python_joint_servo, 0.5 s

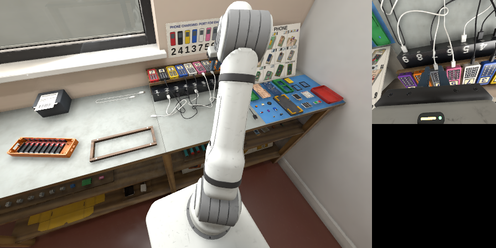R joints 31 30 79 6 56 -23, 628 -319 138, 26 -5 -96, 19 98 0, 21. Torso joints 325. Base. Camera -6 120 572, 59 -25 -77, -39 -92 0
arm.servo_j([0.543, 0.529, 1.383, 0.109, 0.978, -0.406])
arm.gripper.move(0.021)
torso.move(0.325)
base.move(0.000, 0.000, 0.000)

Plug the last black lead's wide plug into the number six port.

arm.servo_j([0.564, 0.423, 1.559, -0.115, 0.908, 0.403])
